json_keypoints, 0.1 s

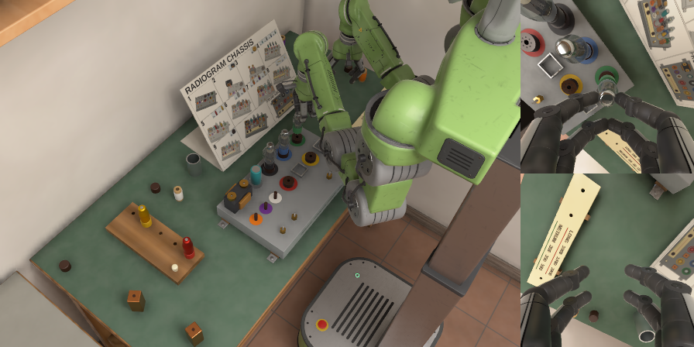R 458 -333 149, 0 0 -100, 83 56 0, 42, tips 18 -29 146, 18 29 147, -18 29 146, -18 -29 147. L 451 -102 176, -1 0 -100, 77 -64 -1, 17, tips 18 16 146, 18 -17 146, -18 -4 144, -18 7 144. Base. Camera -86 834 1341, 35 -47 -81, -79 -61 1
{"right": {"points": [458.3, -332.8, 268.6, 432.4, -350.3, 148.6, 483.7, -315.3, 148.5], "thumb": [18.5, -28.8, 146.3], "index": [18.4, 29.3, 146.7], "middle": [-18.4, 28.7, 146.3], "ring": [-18.4, -28.8, 146.6]}, "left": {"points": [451.8, -101.8, 296.2, 464.9, -114.3, 176.1, 436.2, -90.6, 176.3], "thumb": [17.9, 16.2, 145.6], "index": [18.4, -17.0, 145.7], "middle": [-18.4, -3.7, 143.9], "ring": [-18.4, 6.7, 144.2]}, "base": [0.0, 0.0, 0.000]}

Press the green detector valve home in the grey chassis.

{"right": {"points": [458.2, -332.8, 268.6, 432.5, -350.4, 148.7, 483.4, -315.5, 148.5], "thumb": [18.4, -29.2, 146.2], "index": [18.4, 30.0, 146.6], "middle": [-18.4, 29.0, 146.3], "ring": [-18.4, -28.2, 146.4]}, "left": {"points": [451.2, -100.8, 296.4, 458.3, -108.3, 176.4, 441.5, -94.4, 176.5], "thumb": [17.9, 1.5, 139.2], "index": [18.4, 6.1, 135.5], "middle": [-18.4, 13.0, 134.4], "ring": [-18.4, -10.6, 134.7]}, "base": [0.0, 0.1, 0.000]}
